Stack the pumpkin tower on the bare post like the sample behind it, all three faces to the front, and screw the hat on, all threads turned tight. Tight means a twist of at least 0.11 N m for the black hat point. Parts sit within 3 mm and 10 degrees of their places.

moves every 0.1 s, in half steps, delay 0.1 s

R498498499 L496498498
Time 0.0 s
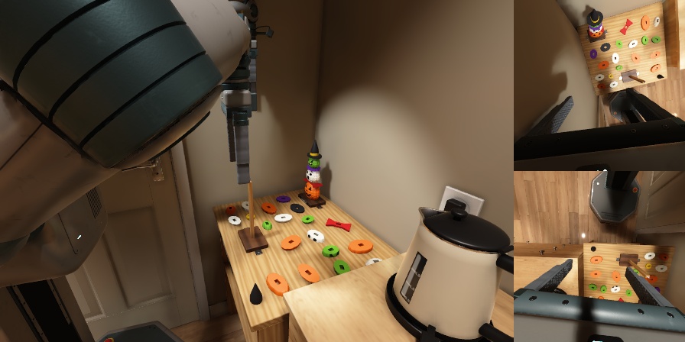C522 R490554378500600500478500598128e479502295 L494519494500600500522500402128e434476438

L501486485
L509468460
L516444427501504498500
L523422400501512498500
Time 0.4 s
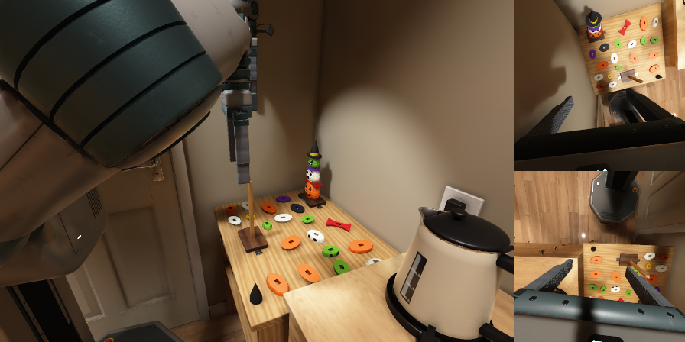C522 R490554378500600500478500598128e479502295 L495517491500600500522500402128e434476437

L517412379500528496500
L507410369499548493500e477482466
L500422369500562491500e465474458
L500438369498568490500e457470461
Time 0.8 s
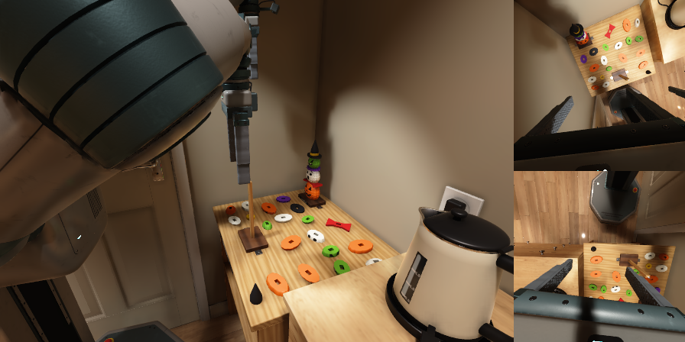C522 R490554378500600500478500598128e479502295 L498504473502600500506500400128e432474432

L504462379497560492500e460474469
L507482396498544495500e469478473
L505494427e479488483
L503498459499512497500
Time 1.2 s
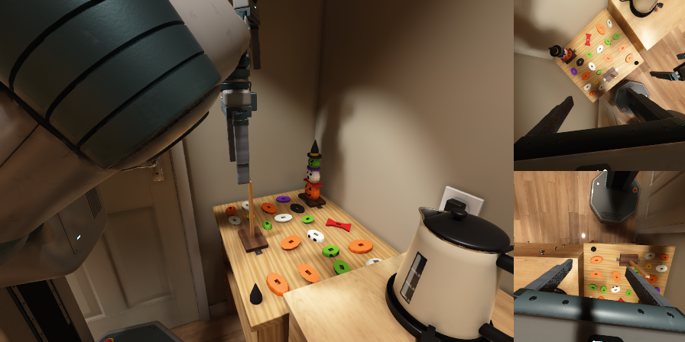C522 R490554377500600500478500598128e479502295 L499498455506600499476500403128e425469425

hold
R496498503
hold
L496500500
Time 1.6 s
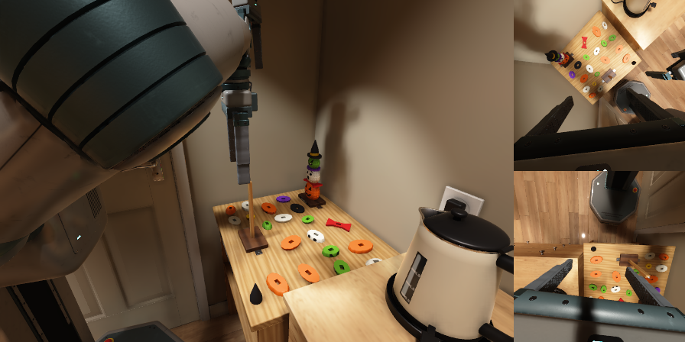C522 R490554378500600500478500598128e479502295 L499498451507600498473500404128e423468424

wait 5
L495498502
hold
L495496502
hold
L495498502
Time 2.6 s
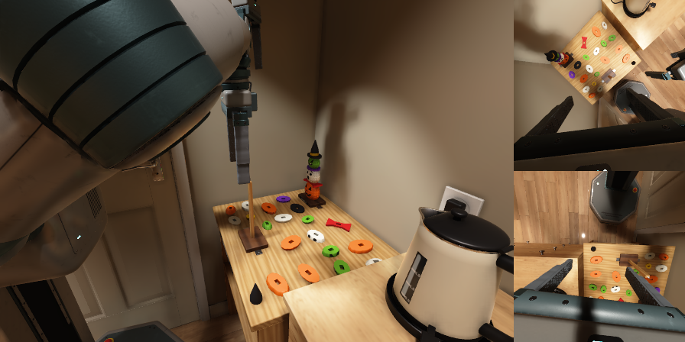C522 R490554378500600500478500598128e479502295 L499498451507600498473500404128e423468423

hold
hold
L497498501
R497488501e502494501 L497488501e508496506
R497474501e502478501 L497474501e508480506
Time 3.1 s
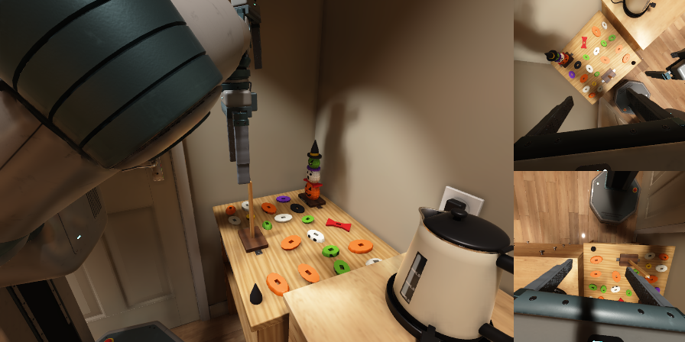C522 R490554378500600500478500598128e479502295 L499498451507600498473500404128e422468423

R497454501e501460503 L497454501e508464506
R496438500e501446503 L496438500e511454510
R496430500e500442504 L496430500e512450512
R497432501e501442503 L495434502e510448512
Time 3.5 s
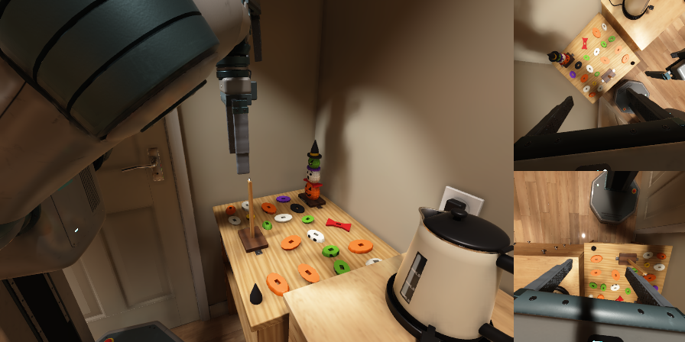C522 R490547378500600500478500598128e479497295 L499491451507600498473500404128e423463424

R497436501e503444504 L496438503e511448510
R497440501e503444504 L496442503e508446506
R497440501e503444504 L497440501e508446506
R497440501e504444502 L496440500e506446505
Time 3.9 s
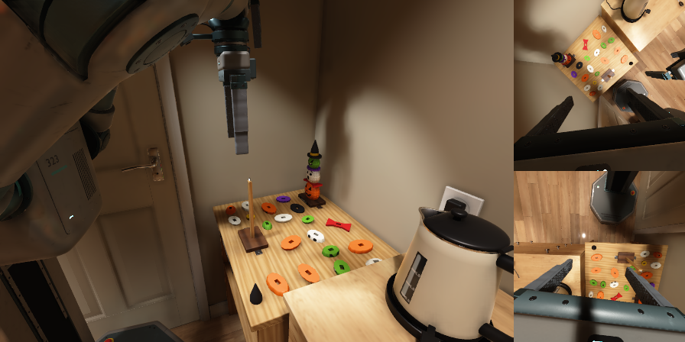C522 R490537378500600500478500597128e479488295 L499481451507600498473500404128e423454425

R497446501e504448502 L496446500e506446501
R497460501e504456500 L496460500e503450495
Re504474500
hold
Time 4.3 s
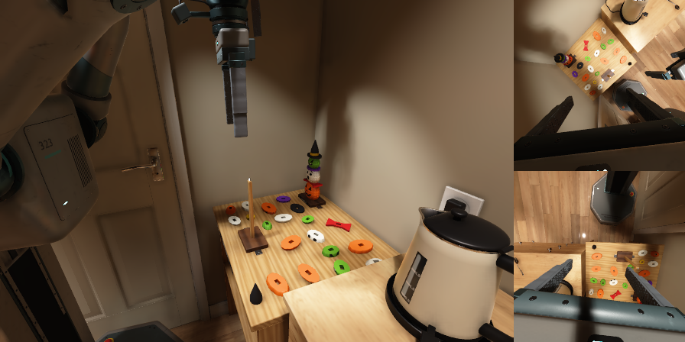C522 R490529378500600500478500598128e479479295 L498474451507600498473500404128e423445424

hold
hold
hold
hold
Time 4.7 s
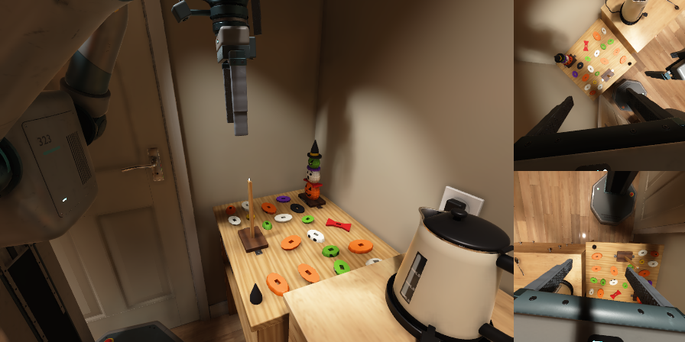C522 R490529378500600500478500598128e479477295 L499473451507600498473500404128e423443423

L495498502
B506500508
B518501524
B531501540
B538502548
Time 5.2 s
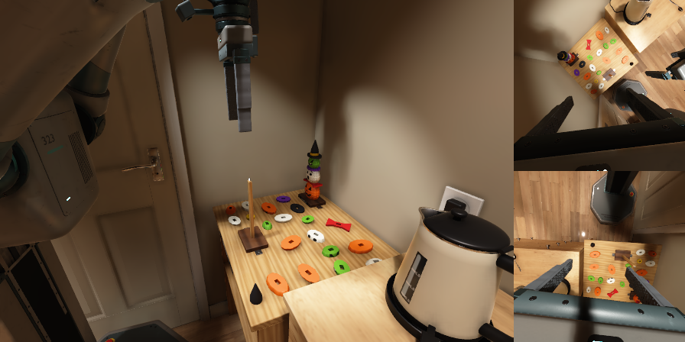C522 R492528384500600501473499596128e484477299 L497472457508600499477501403128e424443426

B539502549
B533502542
B521501528
B507501512
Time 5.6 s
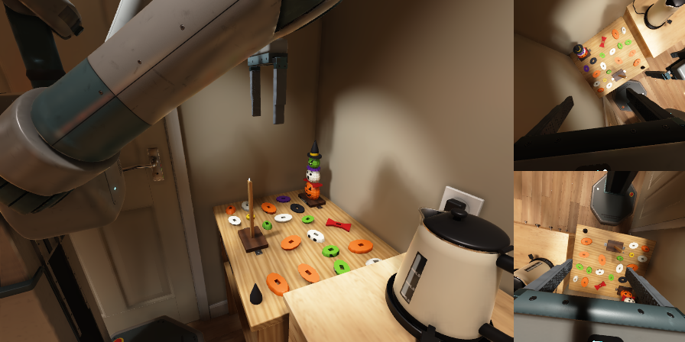C522 R508530408499600499461500592128e508478322 L504475483506600499490499400128e431443439

hold
hold
hold
hold
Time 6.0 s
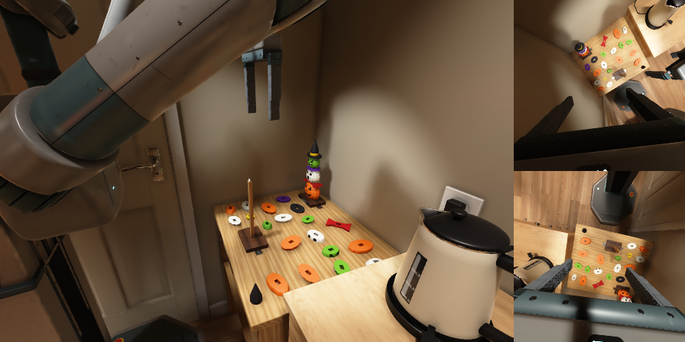C522 R504528407500600500460500592128e510477325 L499472481508600500491500400128e430442440

hold
hold
hold
hold
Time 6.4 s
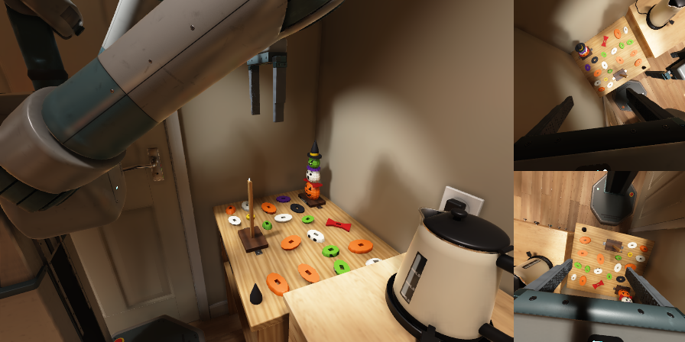C522 R507529409499600500460500592128e511477326 L502474483507600499491500400128e432443441

hold
hold
hold
hold
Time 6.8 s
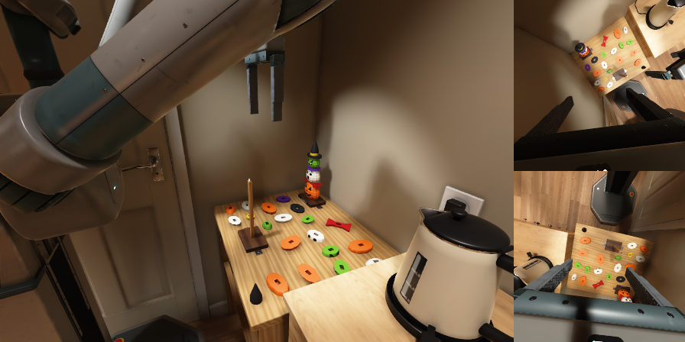C522 R506529408500600500460500592128e511477325 L501473482507600499491500400128e431443441

hold
R502524494
R514556488
R527596480499500502500
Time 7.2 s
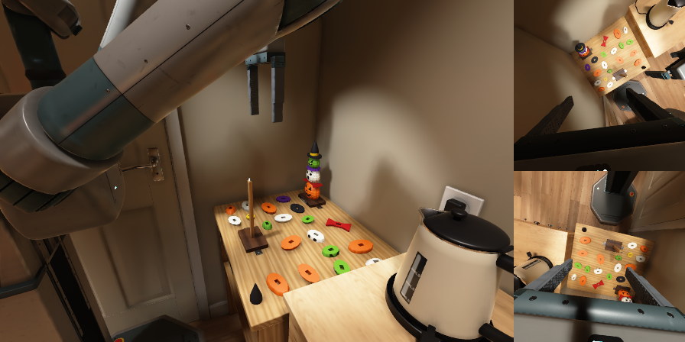C522 R506530408500600500460500592128e511478325 L501473482507600499491500400128e431443441

R537622478497498508500e534574478
R540640473495498514500e537586481
R540648473491496518464e538596489
R539652472489496524500e538602499
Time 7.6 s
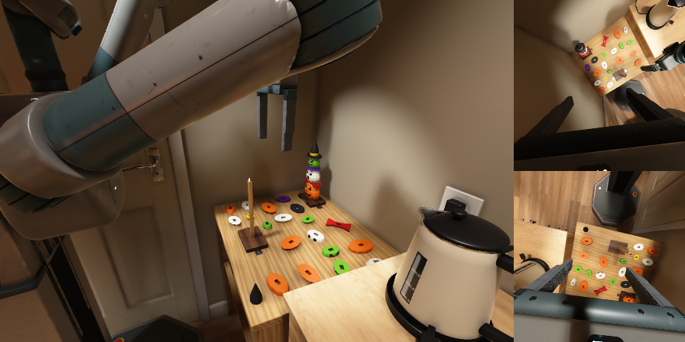C522 R512549405495600498459500591128e516488322 L501473482507600499491500400128e431443441

R536654472487494528500e535604507
R536656472486494529500
R536656472486494529500
R538656473486494529500
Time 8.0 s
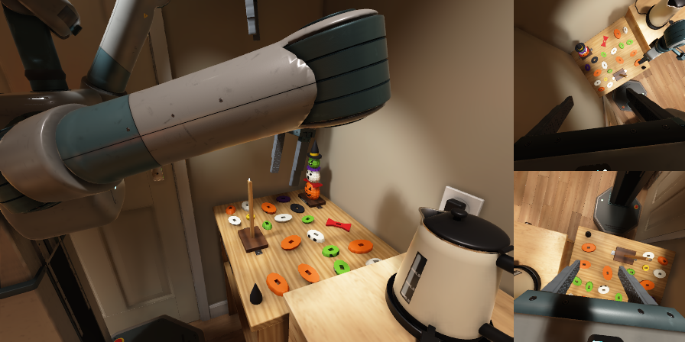C522 R518573400481598491457500590092e521503322 L501473482507600499491500400128e431443441

R539654472486494529500
R539654472486494529500e515604544
R539654472484496528500
R539654472484494528500
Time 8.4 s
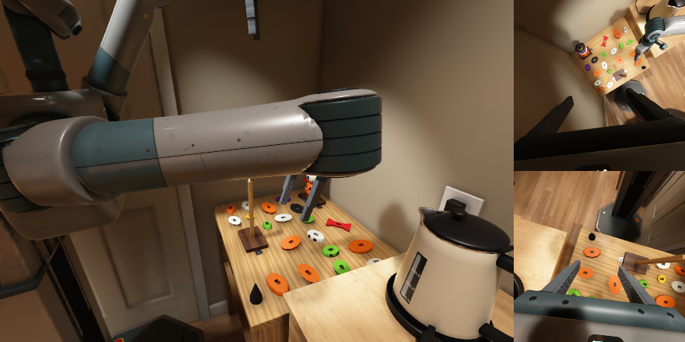C522 R525598396465592482454499589092e525521326 L501473482507600499491500400128e431443441

R539654472484494528500
R539652472486496522500
R536646472488496519500
R532626477
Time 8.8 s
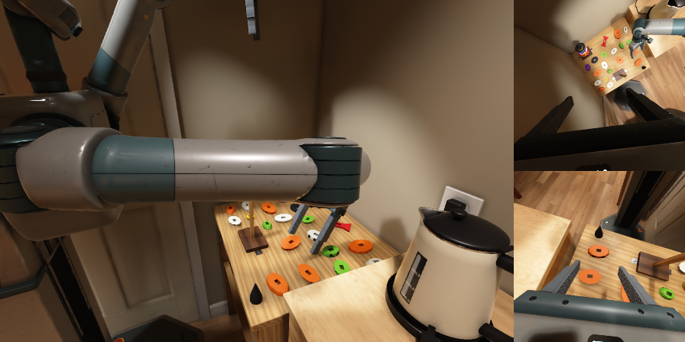C522 R532622392452584474452500588092e525538336 L501473482507600499491500400128e431444441

R526602482495498506500
R517566488
hold
hold
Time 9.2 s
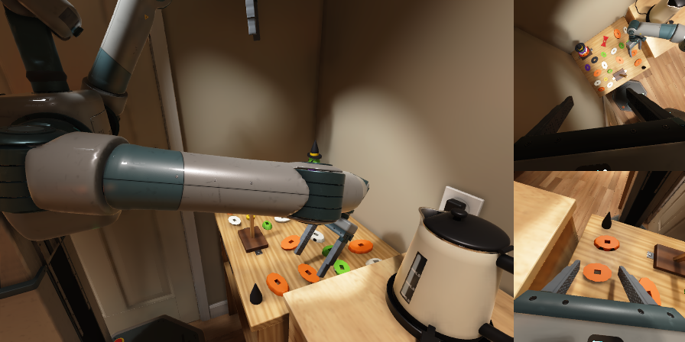C522 R536638389448580471451500587092e523551344 L501473482507600499491500400128e431443441

hold
hold
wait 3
R496494502
hold
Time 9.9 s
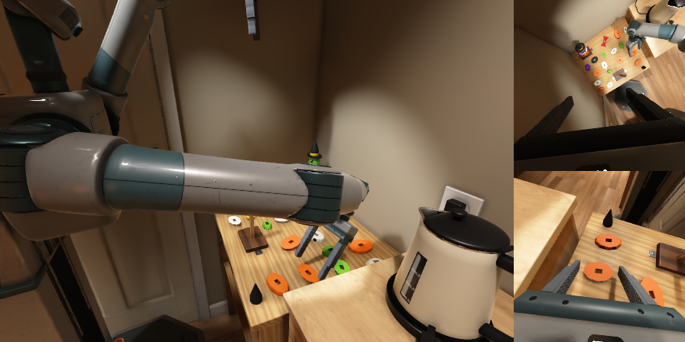C522 R536639389449581471451500587092e523552345 L501473482507600499491500400128e431444441

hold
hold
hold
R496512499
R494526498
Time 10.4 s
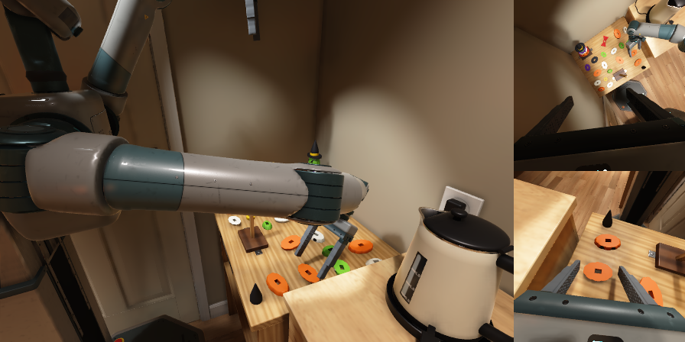C522 R536638389449581471451500587092e523552345 L501473482507600499491500400128e431444441

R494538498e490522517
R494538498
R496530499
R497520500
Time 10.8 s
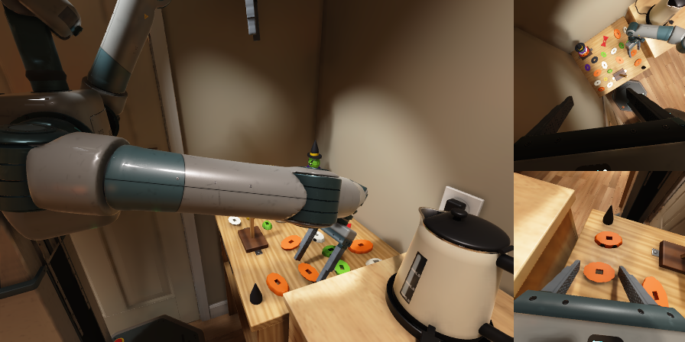C522 R536643389448581471451500587092e522554346 L501473482507600499491500400128e431443441

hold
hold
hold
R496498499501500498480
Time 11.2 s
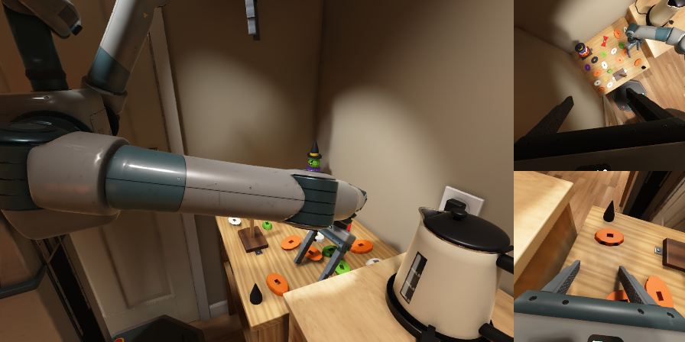C522 R536646389449581471451500587092e522556347 L501473482507600499491500400128e431443441

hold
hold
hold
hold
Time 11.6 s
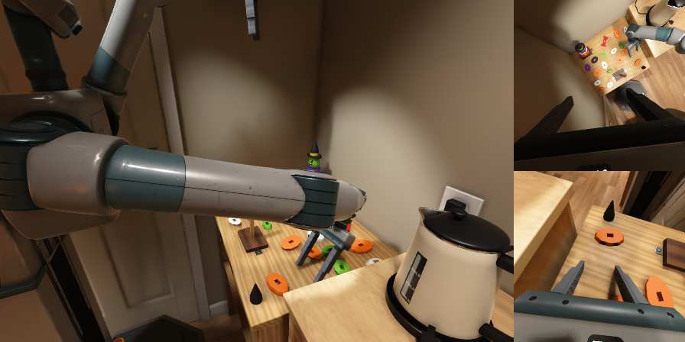C522 R535646389449581472451500587072e522556346 L501473482507600499491500400128e431443441

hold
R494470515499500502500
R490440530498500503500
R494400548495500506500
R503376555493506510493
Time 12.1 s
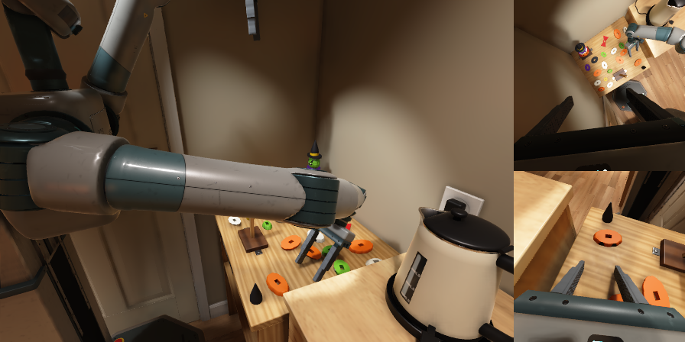C522 R535643390448581471451500587072e522554347 L501473482507600499491500400128e431443441

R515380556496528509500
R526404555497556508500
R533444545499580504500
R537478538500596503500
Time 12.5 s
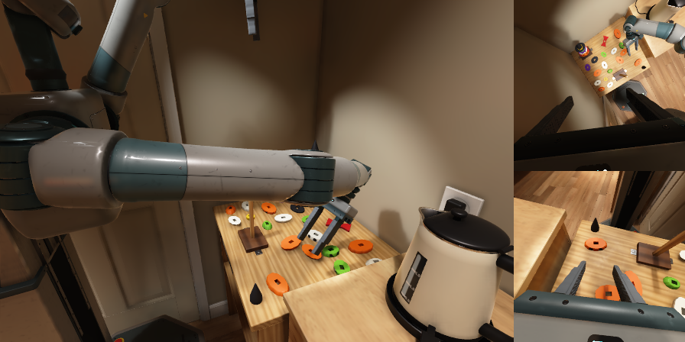C522 R537626399442578476461500592065e522548354 L501473483507600499491500400128e431443441

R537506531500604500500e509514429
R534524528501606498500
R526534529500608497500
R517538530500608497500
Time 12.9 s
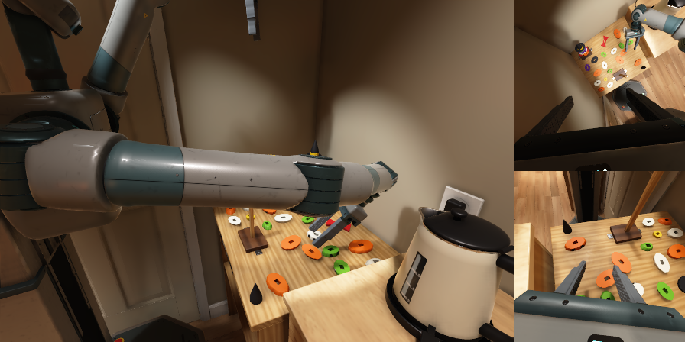C522 R543624405437578508513500599065e523549344 L501473482507600499491500400128e431443441

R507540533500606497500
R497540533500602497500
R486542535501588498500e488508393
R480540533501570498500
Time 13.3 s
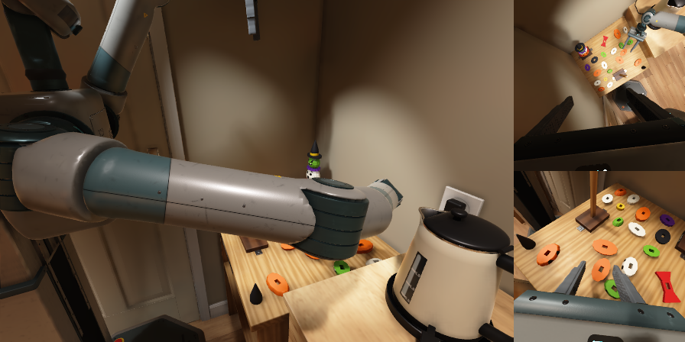C522 R545631409452579539564501577065e523551323 L501473482507600499491500400128e431443441

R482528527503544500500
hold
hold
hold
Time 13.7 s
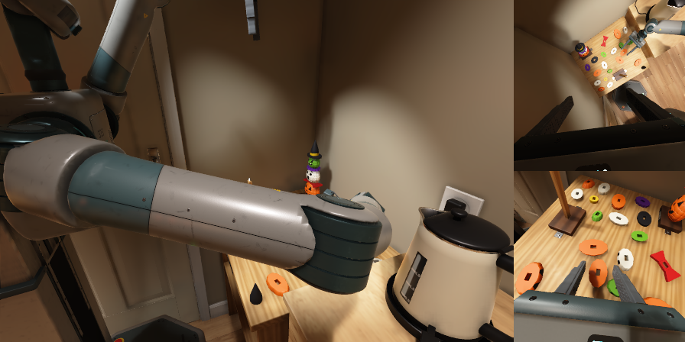C522 R543636414467579552584500554065e522551313 L501473482507600499491500400128e431443441

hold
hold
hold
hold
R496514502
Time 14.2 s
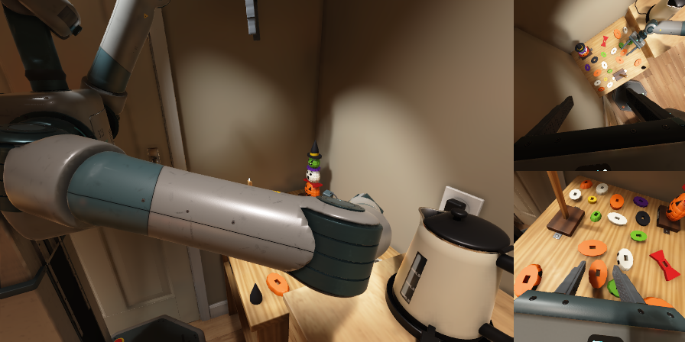C522 R543637414467579552585500553065e522552312 L501473482507600499491500400128e431443441

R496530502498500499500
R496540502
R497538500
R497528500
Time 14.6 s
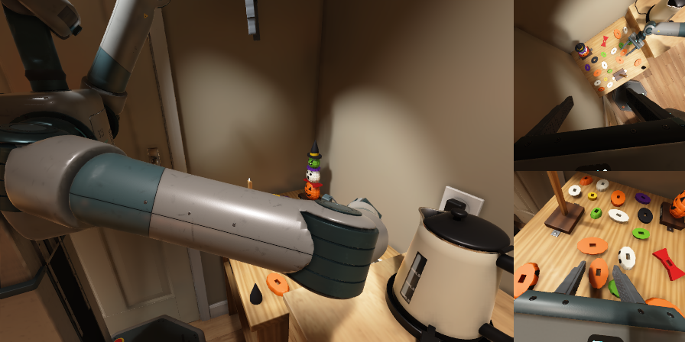C522 R543641414467579552585500553065e522554313 L501473482507600499491500400128e431443441

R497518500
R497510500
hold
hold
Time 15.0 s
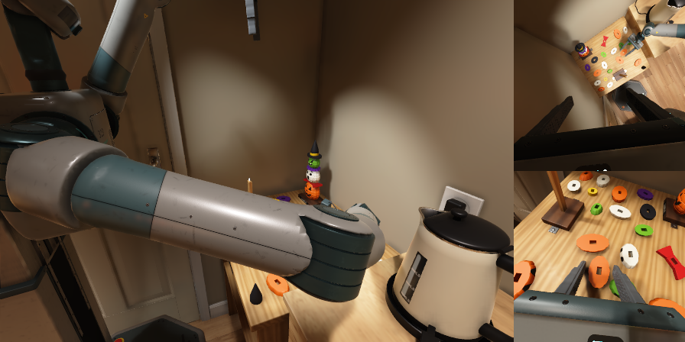C522 R543645414467579552585500553065e521556314 L501473482507600499491500400128e431443441

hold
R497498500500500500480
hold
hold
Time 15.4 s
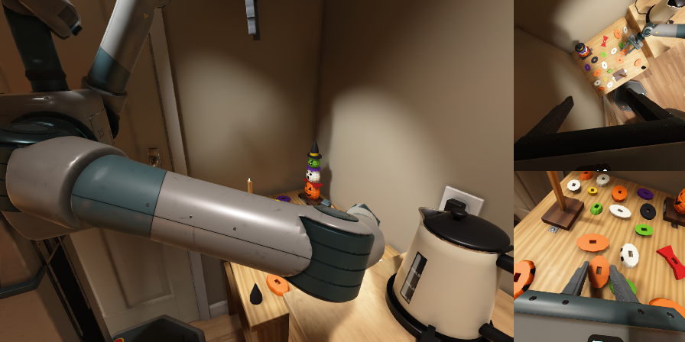C522 R543645414467579552585500553050e521556314 L501473482507600499491500400128e431443441

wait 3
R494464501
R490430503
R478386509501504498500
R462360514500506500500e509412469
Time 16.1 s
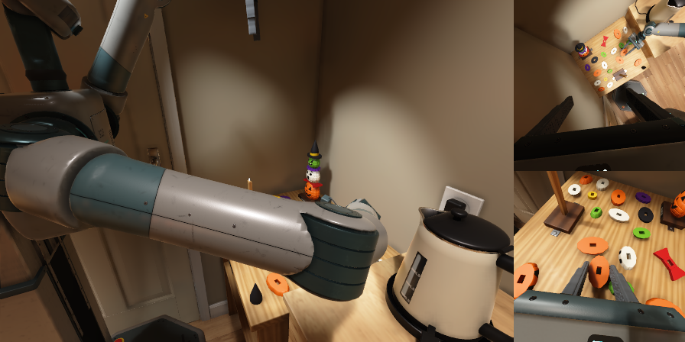C522 R543639414468579552585500553050e521554313 L501473482507600499491500400128e431443441

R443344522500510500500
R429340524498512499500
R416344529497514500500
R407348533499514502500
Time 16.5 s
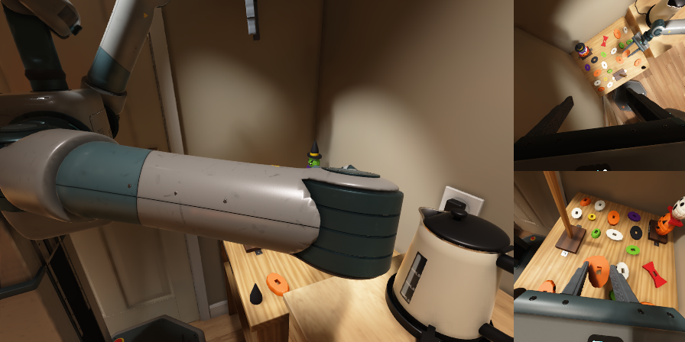C522 R535616417472579554588499548050e522539307 L501473482507600499491500400128e431443441

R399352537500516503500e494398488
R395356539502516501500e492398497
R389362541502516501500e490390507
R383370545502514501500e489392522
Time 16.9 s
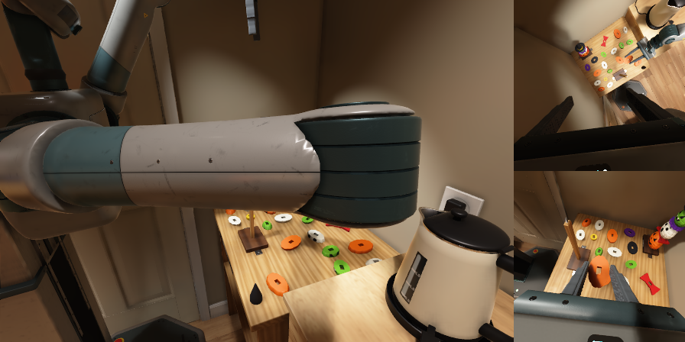C522 R520593423476580556592499540050e521522304 L501473482507600499491500400128e431443441

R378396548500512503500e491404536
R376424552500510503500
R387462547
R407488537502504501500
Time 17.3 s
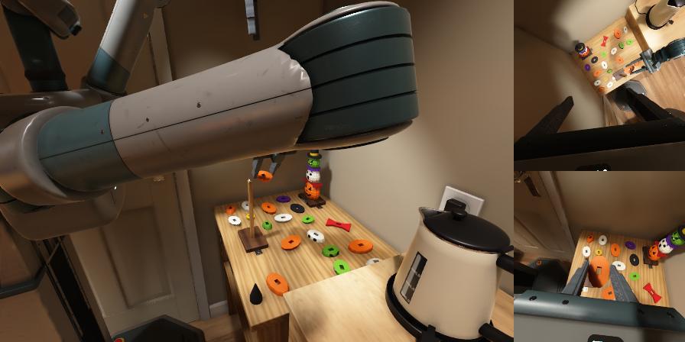C522 R502577430480579558594500534050e520506308 L501473482507600499491500400128e431443441

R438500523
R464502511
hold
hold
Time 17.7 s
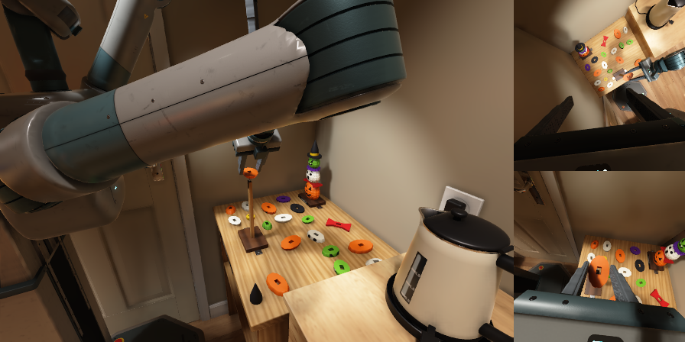C522 R492577434480579558595500533050e519500314 L501473482507600499491500400128e431443441

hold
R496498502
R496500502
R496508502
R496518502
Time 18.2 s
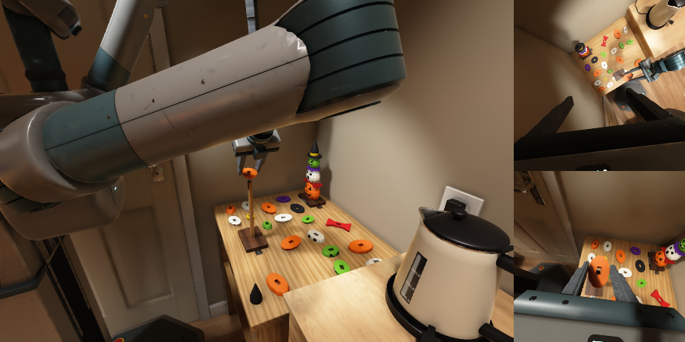C522 R492577434480579558595500533050e519500315 L501473482507600499491500400128e431443441

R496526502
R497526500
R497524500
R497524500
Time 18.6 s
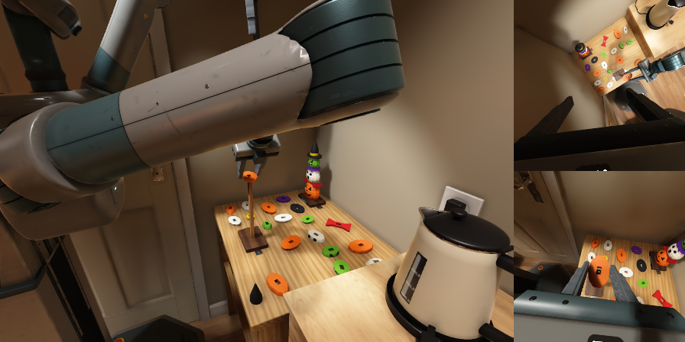C522 R492581434480579558595500533050e520502315 L501473482507600499491500400128e431443441

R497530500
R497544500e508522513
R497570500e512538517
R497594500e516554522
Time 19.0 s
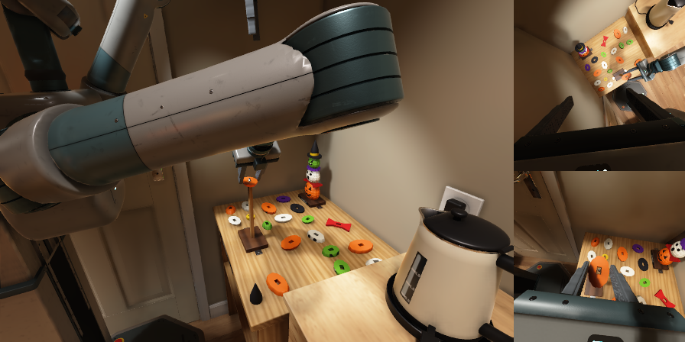C522 R492586434480579558595500533050e521504316 L501473482507600499491500400128e431443441

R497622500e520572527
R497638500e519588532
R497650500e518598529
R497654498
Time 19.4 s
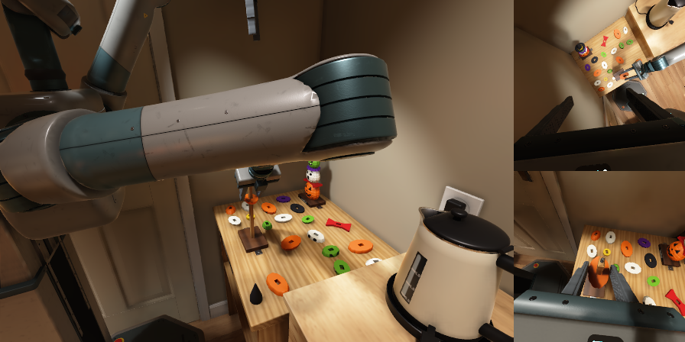C522 R492605435480579558594500533050e523514320 L501473482507600499491500400128e431443441

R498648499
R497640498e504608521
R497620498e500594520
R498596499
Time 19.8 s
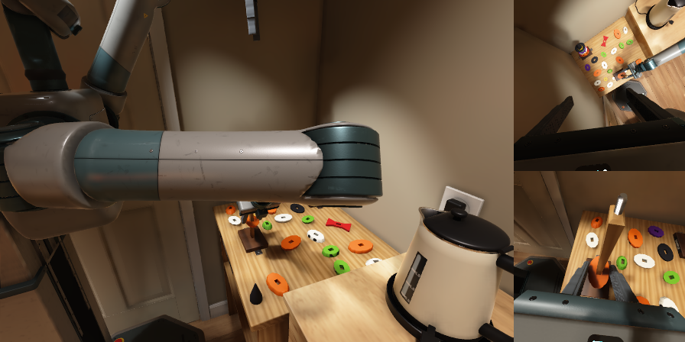C522 R492628434480579558594500533050e525531323 L501473482507600499491500400128e431443441

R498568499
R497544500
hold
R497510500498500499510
